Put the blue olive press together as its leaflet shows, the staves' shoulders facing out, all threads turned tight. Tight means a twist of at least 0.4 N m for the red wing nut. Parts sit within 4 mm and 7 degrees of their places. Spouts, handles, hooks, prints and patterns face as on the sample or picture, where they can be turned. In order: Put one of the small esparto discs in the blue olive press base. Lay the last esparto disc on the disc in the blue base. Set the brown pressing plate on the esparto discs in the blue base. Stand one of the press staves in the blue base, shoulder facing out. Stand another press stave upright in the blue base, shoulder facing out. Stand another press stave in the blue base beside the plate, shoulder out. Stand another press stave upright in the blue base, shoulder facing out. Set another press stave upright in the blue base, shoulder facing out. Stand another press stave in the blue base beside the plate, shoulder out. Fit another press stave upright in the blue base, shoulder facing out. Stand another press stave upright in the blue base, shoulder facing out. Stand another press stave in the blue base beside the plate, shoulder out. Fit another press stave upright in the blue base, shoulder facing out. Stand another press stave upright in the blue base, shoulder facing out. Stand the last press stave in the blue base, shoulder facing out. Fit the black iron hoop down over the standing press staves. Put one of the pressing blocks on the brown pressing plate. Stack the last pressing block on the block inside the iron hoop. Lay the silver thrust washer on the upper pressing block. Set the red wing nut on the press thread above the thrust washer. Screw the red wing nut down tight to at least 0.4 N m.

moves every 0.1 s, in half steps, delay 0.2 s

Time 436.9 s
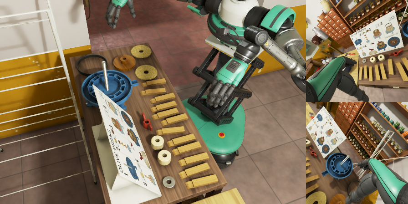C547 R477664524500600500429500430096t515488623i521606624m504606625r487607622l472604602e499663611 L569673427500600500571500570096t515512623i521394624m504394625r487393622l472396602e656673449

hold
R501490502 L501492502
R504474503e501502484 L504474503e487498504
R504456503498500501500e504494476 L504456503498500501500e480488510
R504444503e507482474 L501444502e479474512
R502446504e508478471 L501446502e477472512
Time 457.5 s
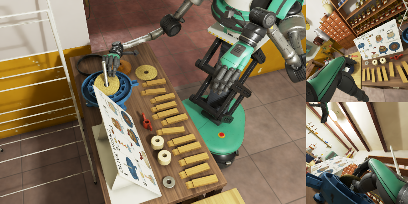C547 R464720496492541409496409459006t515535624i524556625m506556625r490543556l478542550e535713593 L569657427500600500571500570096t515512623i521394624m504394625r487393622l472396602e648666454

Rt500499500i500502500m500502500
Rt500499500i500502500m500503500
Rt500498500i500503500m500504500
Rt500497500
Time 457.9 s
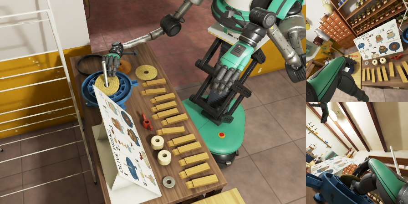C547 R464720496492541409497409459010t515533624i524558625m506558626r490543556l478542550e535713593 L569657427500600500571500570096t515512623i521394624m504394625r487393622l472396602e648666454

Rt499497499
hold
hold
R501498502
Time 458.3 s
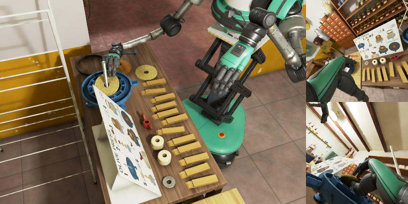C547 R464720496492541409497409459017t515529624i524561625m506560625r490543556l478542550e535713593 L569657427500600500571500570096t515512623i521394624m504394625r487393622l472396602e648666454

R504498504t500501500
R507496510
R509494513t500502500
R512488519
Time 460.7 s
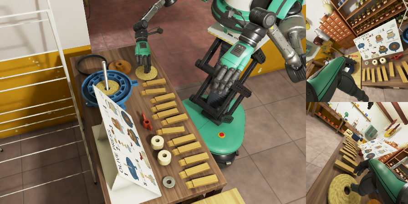C547 R502739531504594467513467406030t515524625i524569625m506569626r490540566l479539559e532697643 L569657427500600500571500570096t515512623i521394624m504394625r487393622l472396602e648666454

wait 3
R500504500
R499510498
R499518498498500501500
R500522500
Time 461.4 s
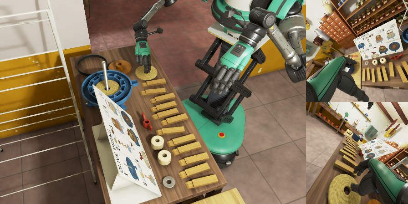C547 R502739531504594467513467407030t515524625i524569625m506569626r490540566l479539559e532698643 L569657427500600500571500570096t515512623i521394624m504394625r487393622l472396602e648666454

R503526501
R502526499
R500518500
R500510500
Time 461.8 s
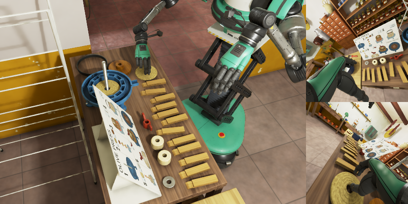C547 R502744531504594466513466407030t515524625i524569625m506569626r490540566l479539559e533700642 L569657427500600500571500570096t515512623i521394624m504394625r487393622l472396602e648666454

R504504503
R511502504
R519502506
R528500511t501498500
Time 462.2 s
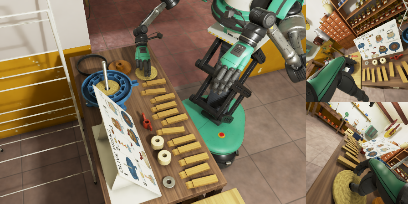C547 R503746531504594466513466407029t515525624i524569625m506569626r490540566l479539559e534700643 L569657427500600500571500570096t515512623i521394624m504394625r487393622l472396602e648666454

R538500514499500498500
R546500515
R546500515t501498500
R546500515
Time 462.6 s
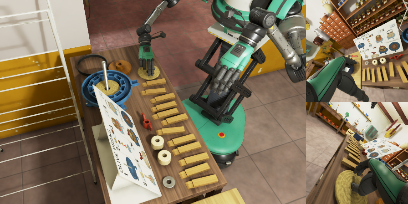C547 R509746533504594466513466407029t515525624i524569625m506569626r490540566l479539559e537698647 L569657427500600500571500570096t515512623i521394624m504394625r487393622l472396602e648666454

R540500514e510482524
R533500513
R522500509500500500500t501498501
R513500505
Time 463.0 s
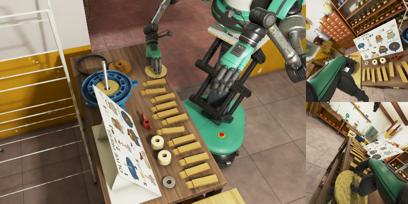C547 R518746536504594466513466407030t515524624i524569625m506569626r490540566l479539559e539695652 L569657427500600500571500570096t515512623i521394624m504394625r487393622l472396602e648666454

R507496501
R501490502497500499500
R498478505491502500500
R501472511484504499500t499501500
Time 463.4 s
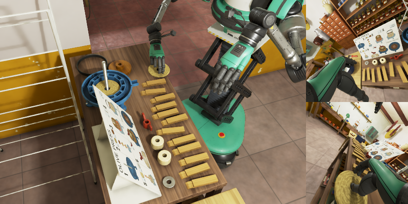C547 R521745537504594466513466407031t516523625i524569625m506569626r490540566l479539559e540694654 L569657427500600500571500570096t515512623i521394624m504394625r487393622l472396602e648666454

R511476522474504497500
R520484535464506495500
R525492546455508495500
R528498551452510497500
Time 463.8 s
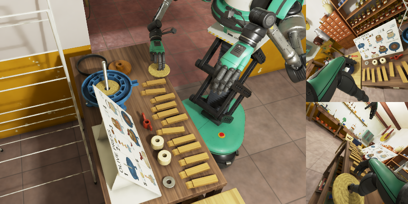C547 R522741540504588453510453412031t515524625i524569625m506569626r490540566l479539559e552696659 L569657427500600500571500570096t515512623i521394624m504394625r487393622l472396602e648666454

R529504550449510496500
R531508549449508496500
R528516544452508497500
R523526538455508500500
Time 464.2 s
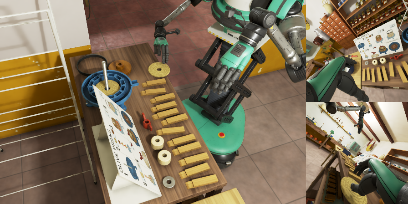C547 R528740549502567426503426433031t515524625i524569625m506569626r490540566l479539559e584706654 L569657427500600500571500570096t515512623i521394624m504394625r487393622l472396602e648666454

R517538525464506500500
R509544513473504500500
R498540501484502499500
R487532491491500500500
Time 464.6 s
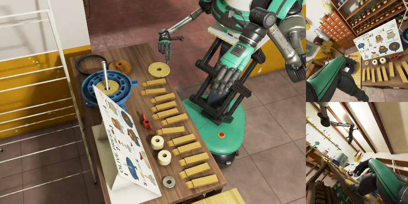C547 R532745556498544410499410456031t515524625i524569625m506569626r490540566l479539559e595711644 L569657427500600500571500570096t515512623i521394624m504394625r487393622l472396602e648666454

R480518483e471518487
R478506482
R482500487
R488498490t500505500i500497500m500497500
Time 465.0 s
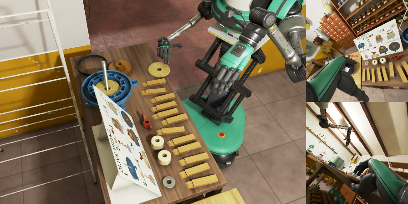C547 R529750554498538407499407462031t515524625i524569625m506569626r490540566l479539559e590715640 L569657427500600500571500570096t515512623i521394624m504394625r487393622l472396602e648666453

Rt500507500i500495500m500495500
R497500499i500495500m500495500
Rt500506500i500495500m500494500
Rt500506500i500495500m500494500
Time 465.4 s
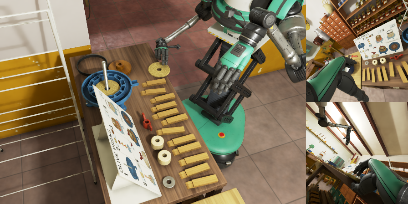C547 R527750552498538408499408462022t515529625i524566625m506566626r490540566l479539559e589716640 L569657427500600500571500570096t515512623i521394624m504394625r487393622l472396602e648666453

Rt500506500i500495500m500494500
Rt500506500i500495500m500494500
Rt500501500i500494500m500499500
Rt500505498i499498499m500497498
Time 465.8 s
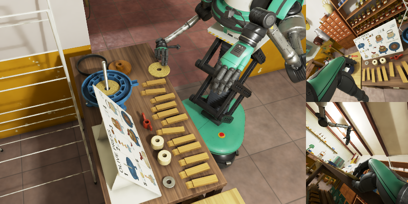C547 R527750552498538408499408462011t515535625i524560626m506560626r490540566l479539559e589716640 L569657427500600500571500570096t515512623i521394624m504394625r487393622l472396602e648666453

Rt501511496i499496498m500495497r500501498l500500499
Rt502517494i498494497m500492496r500500497l501500497
hold
Rt501515495r500500497
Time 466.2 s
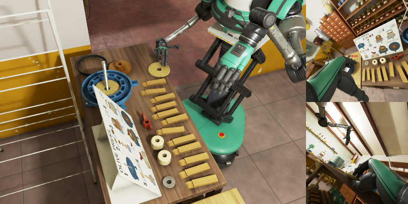C547 R527750552498538408499408462008t515536625i524559625m507559625r490540565l478539559e589716640 L569657427500600500571500570096t515512623i521394624m504394625r487393622l472396602e648666453

Rm499492497r500500497l500500498
Rl500500498
Rr500500497l500500498
Rl500501498
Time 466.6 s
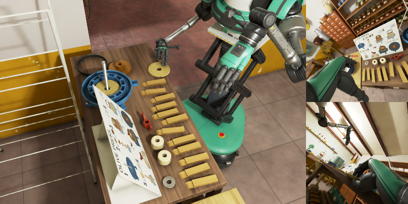C547 R527750552498538407499407462008t515536624i523559625m507559626r491540561l479539555e589716639 L569657427500600500571500570096t515512623i521394624m504394625r487393622l472396602e648666453

Rr500500497l500501498
hold
Rr499501498l500501498
hold
R500502500
Rr500501499l500501499
hold
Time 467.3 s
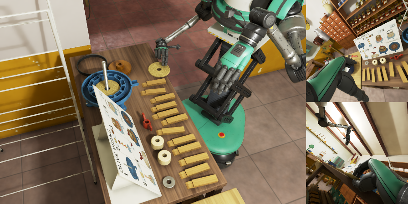C547 R527750552498538407499407462008t515536624i523559625m507559626r490541557l478541551e589716639 L569657427500600500571500570096t515512623i521394624m504394625r487393622l472396602e648666453

hold
R500492500r500502499
R500480500
R499462498500500500500
R499444498
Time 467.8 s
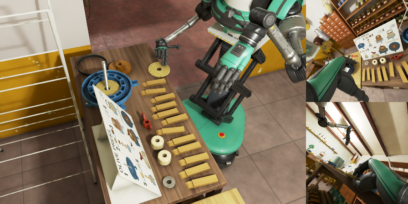C547 R527749552498538408499408462007t515537624i523559625m506559625r490543556l478542551e589716640 L569657427500600500571500570096t515512623i521394624m504394625r487393622l472396602e648666453

R492428493e506484521
R484420486e495488521
R470420470498502501500t501512496i499492497e478498509
R455424460e462508499
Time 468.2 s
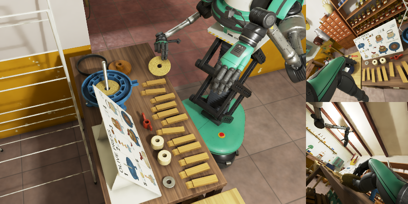C547 R525735550498538408499408462006t515538624i523559625m506558626r490543556l478542551e590713644 L569657427500600500571500570096t515512623i521394624m504394625r487393622l472396602e648666454

R446428449e444516490
R439432445500502500500e432518485
R438432442e426516481
R438432442500504500500e421510476
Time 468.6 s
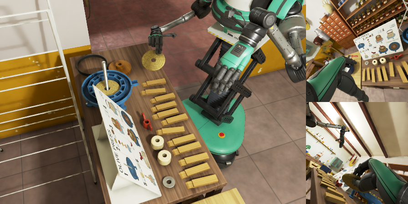C547 R514720540497538408499407462006t515538624i524559625m506558626r490543556l478542551e579716643 L569657427500600500571500570096t515512623i521394624m504394625r487393622l472396602e648666453

R436432443e418506474
R436432443e414502471
R436434443498504501500e411496468
R435434441
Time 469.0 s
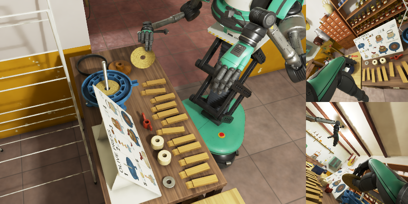C547 R501706528495538408498408462006t515538624i524559625m506558626r490543556l478542551e561717637 L569657427500600500571500570096t515512623i521394624m504394625r487393622l472396602e648666454

R435434441
R436432443500502500500
R436432443500504500500
R436432443500504500500e419466453
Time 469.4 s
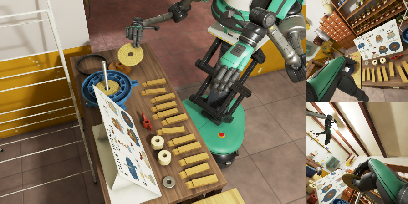C547 R487692516494537407498407463006t515538624i524559625m506558626r490543556l478542551e543714629 L569657427500600500571500570096t515512623i521394624m504394625r487393622l472396602e648666454

R436434443e423460449
R436436443500504500500e430460443
R439446445e444464441
R447462451
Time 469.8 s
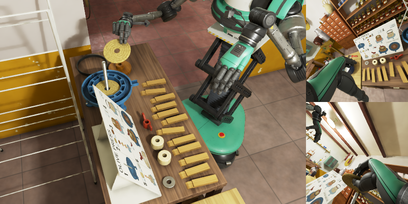C547 R474678504493537408497407463006t515538624i524559625m506558626r490543556l478542551e527706618 L569657427500600500571500570096t515512623i521394624m504394625r487393622l472396602e648666454

R460496464500502500500
R475530477
R488548490500502500500
R496548497
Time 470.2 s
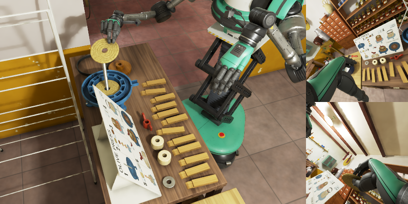C547 R465677496492538408497407462006t515538624i524559625m506558626r490543556l478542551e522703608 L569657427500600500571500570096t515512623i521394624m504394625r487393622l472396602e648666454

R500538500
R500522500
hold
hold
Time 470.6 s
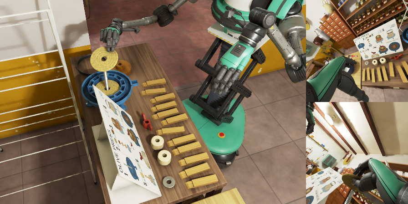C547 R465685495491538408496407463006t515538624i524559625m506558626r490543556l478542551e525707606 L569657427500600500571500570096t515512623i521394624m504394625r487393622l472396602e648666454

hold
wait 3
Rt500511496m499492496
hold
hold
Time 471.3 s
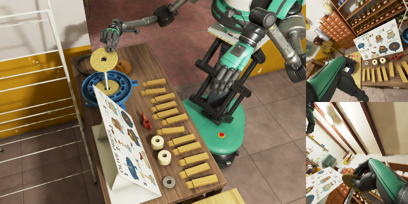C547 R465685495491538408496407462006t515538624i524559625m506558626r490543556l478542551e525707606 L569657427500600500571500570096t515512623i521394624m504394625r487393622l472396602e648666454

hold
R501502502
R499506503
R497510504
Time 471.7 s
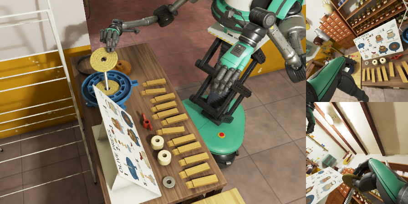C547 R465685495491538408496407462006t515538624i524559625m506558625r490543556l478542551e525707606 L569657427500600500571500570096t515512623i521394624m504394625r487393622l472396602e648666454

R497512504
R499516503
R500520500
R500526500
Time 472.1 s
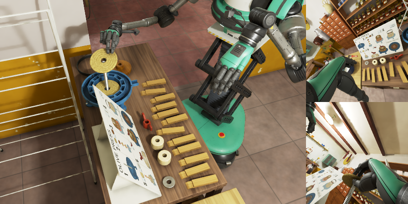C547 R464688496491538408496407463006t515538624i524559625m506558625r490543556l478542551e526708605 L569657427500600500571500570096t515512623i521394624m504394625r487393622l472396602e648666454

R500536500
R500546500502500499500e510508497
R500556500e510508497
R500560500503500501500
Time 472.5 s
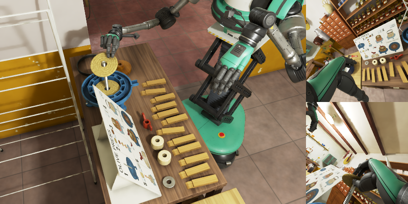C547 R464695496491538408496408462006t515538624i524559625m506558625r490543556l478542551e528709604 L569657427500600500571500570096t515512623i521394624m504394625r487393622l472396602e648666454

R500564500
R500564500503500501500
R500562500
R500558500503500501500
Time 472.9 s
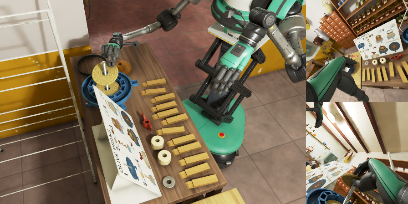C547 R464709496491540409496408461006t515538624i524559625m506558625r490543556l478542551e531712601 L569657427500600500571500570096t515512623i521394624m504394625r487393622l472396602e648666454

R500548500502500499500
R500536500502500499500
R500520500
R500508500
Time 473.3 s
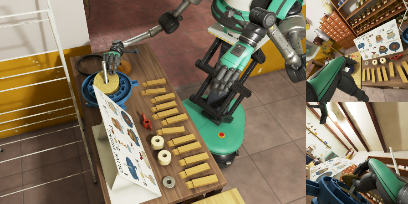C547 R464719496492541409496409459006t515538624i524559625m506558625r490543556l478542551e532713598 L569657427500600500571500570096t515512623i521394624m504394625r487393622l472396602e648666454

R500502500
hold
hold
hold
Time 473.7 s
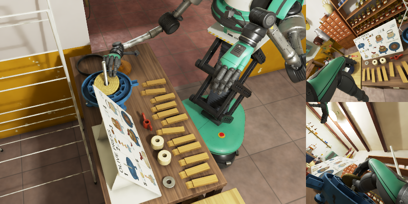C547 R464721496492541409496409459006t515538624i524559625m506558625r490543556l478542551e533713597 L569657427500600500571500570096t515512623i521394624m504394625r487393622l472396602e648666454

hold
Rt500506499i499496499m500496499
Rt500501500i500499500m500499500
Rt500499500i500501500m500501500
Rt500499500i500502500m500502500
Rt500498499i500503499m500503499
Ri500503500m500503500
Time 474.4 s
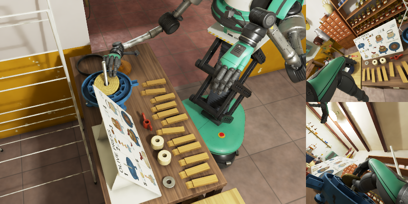C547 R464720496492541409496409459009t515536625i524560625m506559626r490543556l478542551e533713598 L569657427500600500571500570096t515512623i521394624m504394625r487393622l472396602e648666454

Rt500497499i500503500m500503500
Ri500501500
R501498502t500498500
R504498504i500499500
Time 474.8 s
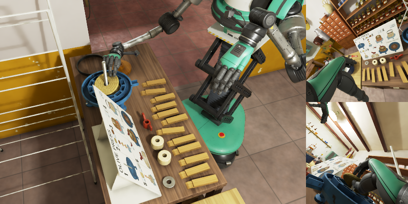C547 R464720496492541409496409459015t515533624i524563625m506562625r490543556l478542551e533713598 L569657427500600500571500570096t515512623i521394624m504394625r487393622l472396602e648666454

R507496510
R510494515
R514488520t501501500
R520484523e511508539
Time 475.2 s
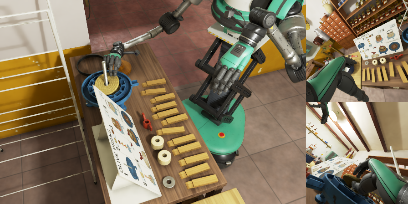C547 R465720497492541409496409459017t514531624i524563625m506563626r490543556l478542551e534714600 L569657427500600500571500570096t515512623i521394624m504394625r487393622l472396602e648666454

R523478529502500499500t501494500i500506500m500506500r500498504l500498504
R521474534504498498500t500488500i500512500m500512500l500499503
R517476539512496496500t500483500i500517500m500516499r500498507l501498506
R511486541521494492500t500483500i500516500m500516499r500500504l500500503
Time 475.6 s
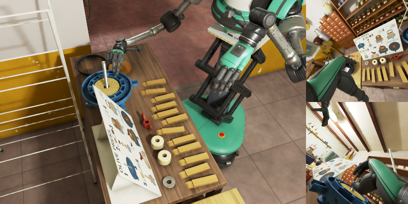C547 R469716502491542410496409458022t515528624i524565625m506566625r490542558l478541553e536715609 L569657427500600500571500570096t515512623i521394624m504394625r487393622l472396602e648666454

R503500543531492487500m500511500r500500502l500500503
R495514545539488483500i500505500r500500502l500500502
R492522546543488483500
R489526546545488482500r500500502
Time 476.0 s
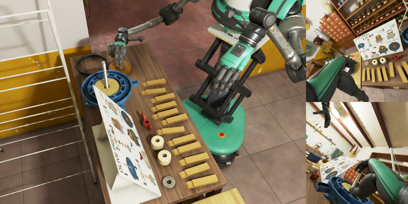C547 R471715511499557418492418443058t515510624i524583625m506584625r490541563l478540557e530707623 L569657427500600500571500570096t515512623i521394624m504394625r487393622l472396602e648666454

R489526546545488482500r500500502l500500501e450430529
R487524546545488482500
R487526546546488484500r500499501
R489528546545488482500l501499501
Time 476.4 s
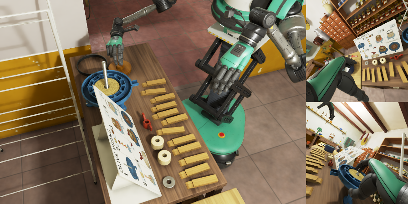C547 R469721522514579440489441420060t515509624i524584625m506584625r490541565l478540558e520694630 L569657427500600500571500570096t515512623i521394624m504394625r487393622l472396602e648666454

R488528544545488482500
R488528544545488482500
R487526542544488485500
R490526538539488485500
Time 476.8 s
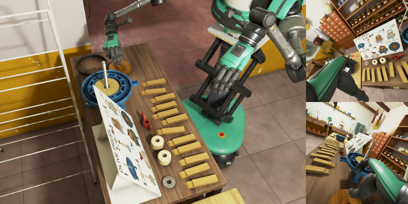C547 R468728532529591470491471405060t515509624i524584625m506584625r490540566l479539560e513687625 L569657427500600500571500570096t515512623i521394624m504394625r487393622l472396602e648666454

R493520530532490488500
R496512520521494494500
R498506510512498496500
hold
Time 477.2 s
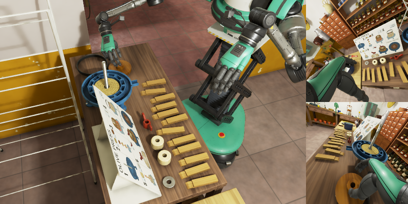C547 R466733541539592496497497400060t515509624i524584625m506584625r490540566l479539560e510684618 L569657427500600500571500570096t515512623i521394624m504394625r487393622l472396602e648666454

hold
hold
hold
hold
hold
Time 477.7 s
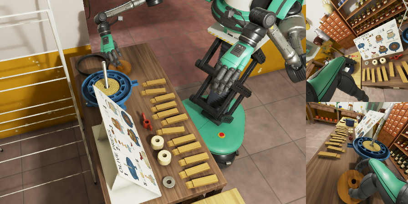C547 R466733542540591499497500400060t515509624i524584625m506584625r490540566l479539560e510684617 L569657427500600500571500570096t515512623i521394624m504394625r487393622l472396602e648666454

hold
R500504500500498500500
R500512500
R500522500
R500528500
R500530500
R501528502
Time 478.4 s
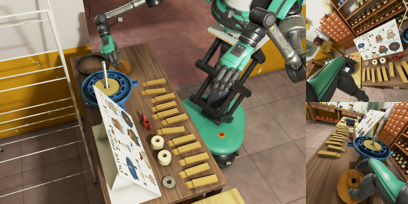C547 R466737542540591499498500400060t515509624i524584625m506584625r490540566l479539560e510685616 L569657427500600500571500570096t515512623i521394624m504394625r487393622l472396602e648666454

R500522500
R500512500
R500504500
hold
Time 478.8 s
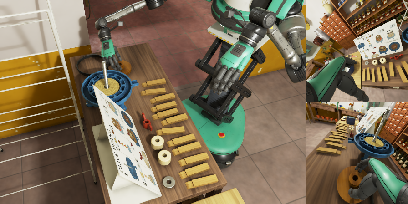C547 R466742542541591499498500400060t515509624i524584625m506584625r490540566l479539560e511687614 L569657427500600500571500570096t515512623i521394624m504394625r487393622l472396602e648666454

hold
Rt500507500i500494500m500494500
Rt500512500i500488500m500489500
Rt500513500i500488500m500488500
Rt500511500i500490500m500489500
